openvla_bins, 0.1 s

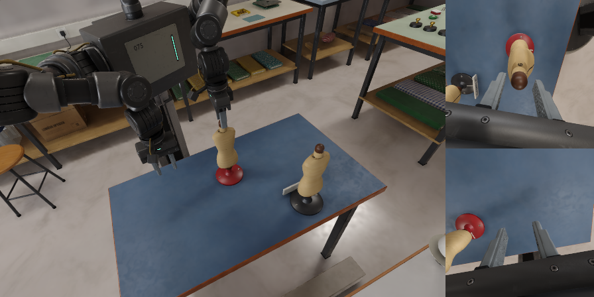R -180 62 756, 11 70 71, -90 37 -22, 41. L -4 -98 817, 11 70 70, -29 -65 70, 44. Base. Camera 809, -11 -70 -71

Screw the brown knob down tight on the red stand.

128 128 128 128 128 128 94 134 117 126 128 128 128 102 128 128 128
